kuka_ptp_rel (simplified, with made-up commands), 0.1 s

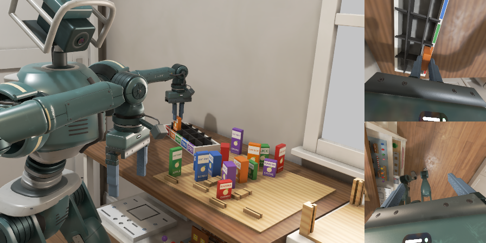R joints 111 54 -91 121 -71 98 -112, 364 -202 243, 0 0 -100, 0 -100 0, 110. L joints 106 124 -95 72 -101 95 -93, 74 744 105, 1 0 -100, -66 -75 -1, 18. Torso joints 399. Base. Camera 798 -959 647, -36 88 -29, 92 39 4

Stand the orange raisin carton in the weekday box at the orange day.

R: PTP_REL {A1 0.07, A2 -0.02, A3 0.05, A4 -0.06, A5 0.09, A6 0.08, A7 -0.01}
L: PTP_REL {A1 1.15, A2 0.15, A3 -1.67, A4 -0.22, A5 -0.41, A6 -0.93, A7 -0.10}
L: GRIP(16.8)
